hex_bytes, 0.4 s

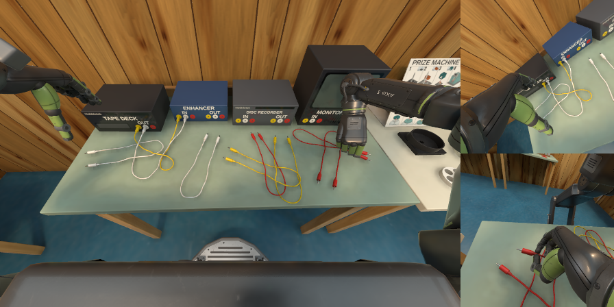R 428 446 327, 37 92 -14, -39 2 -92, 0, tips 18 36 107, 19 52 108, 6 44 66, -10 42 58, -22 41 53. L -341 247 286, -1 100 0, 0 0 -100, 96, tips 15 12 123, 21 -106 124, 4 -106 125, -13 -107 122, -28 -104 102. Base. Head 0 54. Camera 1325, 0 81 59, 100 0 0

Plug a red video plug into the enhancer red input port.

7BB82065F9BD7F04E7FEB80080080080080080080080D7F3800800800800800800800800800800800800000800800800800800800800800800800800800800800800800800800800800
